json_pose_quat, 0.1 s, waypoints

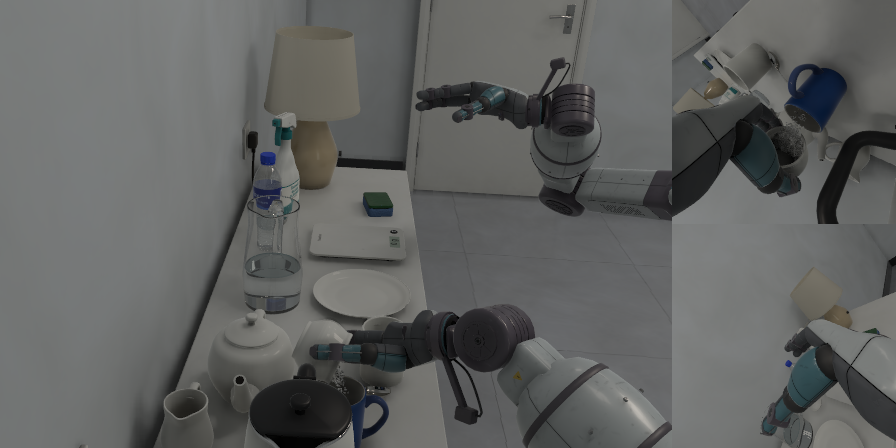R 696 -304 385, 91 40 -13, 40 -92 -2, 119, tips 21 -14 152, 30 130 154, 6 130 155. L 890 227 159, 100 1 -7, 2 86 51, 80, tips 22 -7 153, 30 -108 155, 6 -107 154. Camera 871 1136 765, 1 -91 -41, -100 -4 5
{"right": {"position": [0.696, -0.304, 0.385], "rotation": [0.144, -0.739, -0.146, -0.642], "gripper": 0.119, "thumb": [0.021, -0.014, 0.152], "index": [0.030, 0.130, 0.154], "middle": [0.006, 0.130, 0.155]}, "left": {"position": [0.890, 0.227, 0.159], "rotation": [0.657, 0.189, 0.705, 0.186], "gripper": 0.080, "thumb": [0.022, -0.007, 0.153], "index": [0.030, -0.108, 0.155], "middle": [0.006, -0.107, 0.154]}}

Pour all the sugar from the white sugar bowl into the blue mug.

{"right": {"rotation": [0.143, -0.739, -0.146, -0.642]}, "left": {"position": [0.879, 0.229, 0.162], "rotation": [0.716, 0.168, 0.654, 0.179], "gripper": 0.066, "thumb": [0.022, -0.041, 0.150], "index": [0.028, -0.086, 0.153], "middle": [0.007, -0.096, 0.153]}}
